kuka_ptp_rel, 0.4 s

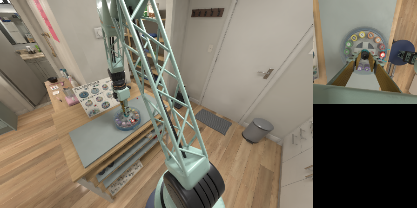R joints 10 33 117 0 30 81, 683 -117 131, 0 0 -100, -100 2 0, 32. Torso joints 166. Base. Camera 41 150 746, 55 -54 -64, -70 -71 0

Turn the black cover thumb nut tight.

PTP_REL {A1 -0.01, A2 0.05, A3 -0.07, A4 -0.28, A5 0.00, A6 30.89}
GRIP(27.6)
